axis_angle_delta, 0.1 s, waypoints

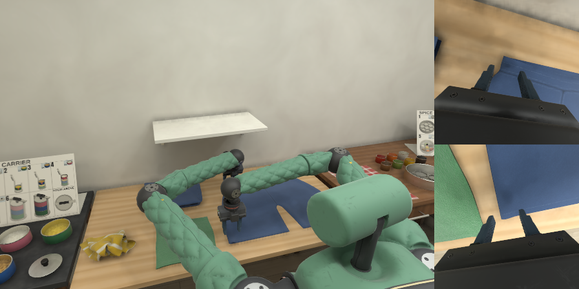R 544 198 55, -1 0 -100, 8 -100 0, 52. L 958 116 58, 50 4 -86, 8 -100 0, 52. Base. Camera -326 397 850, 90 -15 -41, -17 -98 -2

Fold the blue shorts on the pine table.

right position: -0.1 0.2 -0.1; rotation: 0.26 -0.25 -0.93 0.4
left position: 0.3 -0.2 -0.1; rotation: 0.28 -0.96 0.02 0.5
